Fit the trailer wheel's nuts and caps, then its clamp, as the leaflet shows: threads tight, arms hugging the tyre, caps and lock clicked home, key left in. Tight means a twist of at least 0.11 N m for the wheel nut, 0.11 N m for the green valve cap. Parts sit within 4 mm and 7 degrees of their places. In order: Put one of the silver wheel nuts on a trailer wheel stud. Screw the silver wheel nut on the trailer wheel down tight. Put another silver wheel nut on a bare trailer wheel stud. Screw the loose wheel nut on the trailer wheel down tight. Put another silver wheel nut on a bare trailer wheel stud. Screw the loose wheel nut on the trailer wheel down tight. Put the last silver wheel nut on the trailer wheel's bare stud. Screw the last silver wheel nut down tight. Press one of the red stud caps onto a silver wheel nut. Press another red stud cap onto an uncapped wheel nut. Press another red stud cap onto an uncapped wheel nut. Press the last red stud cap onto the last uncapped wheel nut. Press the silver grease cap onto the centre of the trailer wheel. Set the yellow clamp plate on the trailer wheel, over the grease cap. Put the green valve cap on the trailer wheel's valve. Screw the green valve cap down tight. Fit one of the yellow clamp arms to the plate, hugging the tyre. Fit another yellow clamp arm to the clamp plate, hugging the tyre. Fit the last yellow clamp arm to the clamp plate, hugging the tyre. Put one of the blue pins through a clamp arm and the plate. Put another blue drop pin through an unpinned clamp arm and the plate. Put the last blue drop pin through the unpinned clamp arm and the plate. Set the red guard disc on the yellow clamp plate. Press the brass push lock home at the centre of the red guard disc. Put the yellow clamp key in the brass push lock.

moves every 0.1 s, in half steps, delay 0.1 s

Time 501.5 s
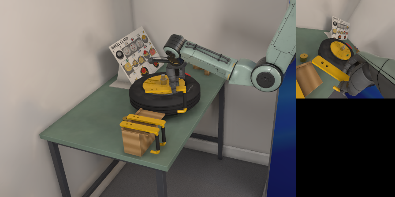C528 R515659575500600500507500600025t519533648i531578650m508578649r487552567e591619504

R536454524500470500500
R531460522500474500500
R524468516502480499500
R513480510502488499500
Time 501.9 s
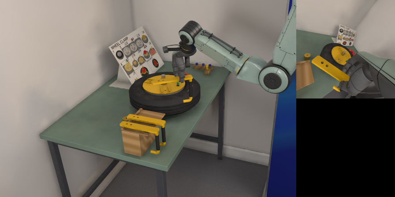C528 R523650581500600500484500599025t519533648i531578650m508578649r487552567e597620504

R505492502500496500500
hold
R500496500
hold
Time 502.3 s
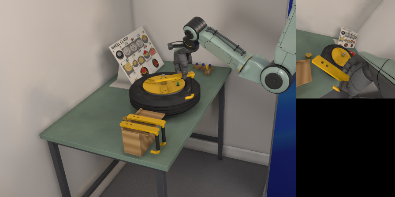C528 R524648582500600500479500598025t519533648i531578650m508578649r487552567e599620504

hold
hold
hold
hold
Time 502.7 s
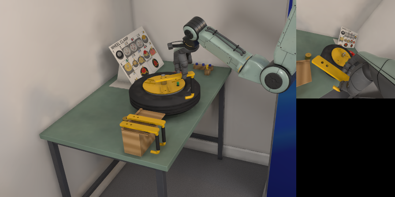C528 R524647582500600500479500598025t519533648i531578650m508578649r487552567e598620504

B502500499
B509500495
R500496500 B518500489
B528500484
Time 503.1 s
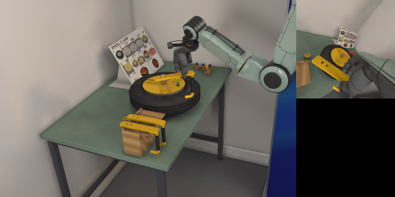C528 R524647586500600501480500598025t519533648i531578650m508578649r487552567e597620507

B536499478
R499500507 B544499473
B550499472
B555498470
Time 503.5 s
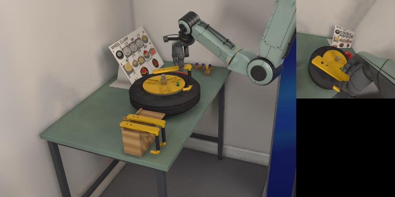C528 R523647610500600500487500599025t519533648i531578650m508578649r487552567e590620526

B558498467
B559498467
Rt506539484 B559498467
B558498468
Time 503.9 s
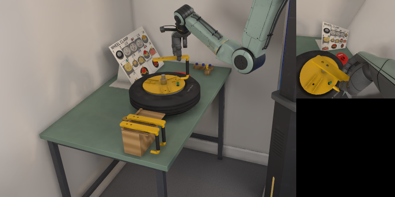C528 R525647643500600500498500600025t519533648i531578650m508578649r487552567e583620552

B555498470
B550499473
B543499477
B536499480
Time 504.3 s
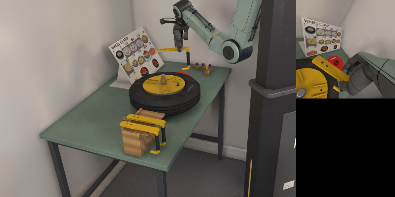C528 R529648671500600500506500600025t520533648i531578650m508578649r487552567e578620575

B528499484
R501494493 B519500490
B509500496
hold
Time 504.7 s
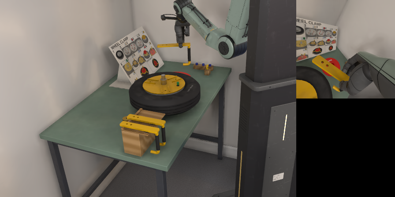C528 R531648681500600499510500600025t520533648i531578650m508578649r487552567e577620583

hold
hold
hold
hold
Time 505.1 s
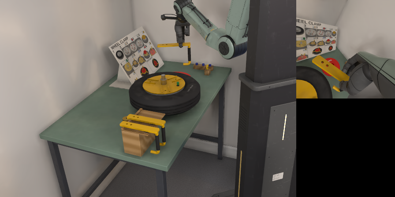C528 R531647681500600500510500600025t520533648i531578650m508578649r487552567e577620583

R516518502500488500500
R532538499500476500500
R541552500500470500500
R545554503501466502500
